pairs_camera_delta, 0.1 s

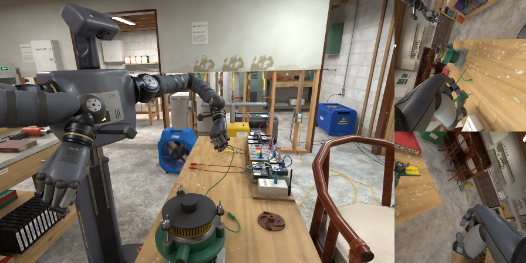R -273 163 450, -30 93 21, 22 28 -93, 7, tips 18 31 107, 18 64 108, 7 43 74, -10 40 66, -21 39 60. L 114 82 916, 43 90 7, 45 -28 85, 0, tips 18 -35 106, 19 -56 108, 7 -45 63, -10 -43 56, -22 -42 51. Base. Camera 532, -3 -95 -30

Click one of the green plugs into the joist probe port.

R: position x=+0 y=+0 z=+0 thumb thumb_x=+0 thumb_y=-1 thumb_z=+0 index index_x=+0 index_y=+0 index_z=+0 middle middle_x=+0 middle_y=+0 middle_z=+0 ring ring_x=+0 ring_y=+0 ring_z=+0 little little_x=+1 little_y=+0 little_z=-1 | L: position x=+20 y=-11 z=+31 rotation rx=-3.3 ry=-6.1 rz=-8.8 grip=-1 thumb thumb_x=+2 thumb_y=-7 thumb_z=-3 index index_x=+1 index_y=+7 index_z=-5 middle middle_x=+0 middle_y=+1 middle_z=+1 ring ring_x=+0 ring_y=+0 ring_z=-1 little little_x=+1 little_y=+1 little_z=+0 | base forward=+0 left=+0 turn_left=+0.0
